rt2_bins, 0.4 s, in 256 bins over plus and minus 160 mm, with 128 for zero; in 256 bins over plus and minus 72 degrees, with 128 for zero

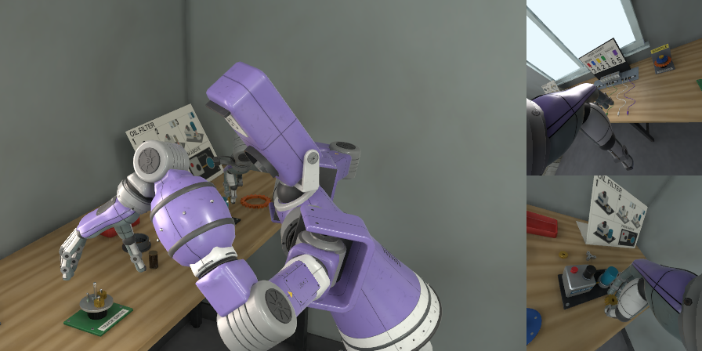R 228 -540 145, 0 1 -100, 19 -98 0, 17, tips 16 29 124, 23 62 125, 6 60 125, -10 42 57. L 463 309 380, 0 0 -100, -100 0 0, 96, tips 15 12 123, 21 -106 124, 4 -106 125, -13 -107 122. Base. Camera 267 1314 933, -7 -93 -36, -100 7 1

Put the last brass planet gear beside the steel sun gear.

0 188 172 129 128 128 127 250 128 128 128 128 128 128 128 128 128 128 128 128 128 128 128 128 128 128 0 128 128 128 128 128 128 128 128 128 128 128 128 128 128 128
